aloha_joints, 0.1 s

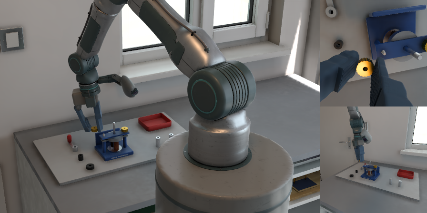R joints -13 56 91 -11 39 -133, 603 104 133, -5 -14 -99, -41 -90 15, 22. Torso joints 370. Base. Camera -915 680 977, 80 -43 -43, -47 -88 1
[-0.231, 0.973, 1.583, -0.193, 0.675, -2.322, 0.25, 0.370, 0.000, 0.000, 0.000]

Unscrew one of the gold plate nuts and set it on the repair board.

[-0.256, 0.990, 1.539, -0.089, 0.738, -1.896, 0.15, 0.370, 0.000, 0.000, 0.000]
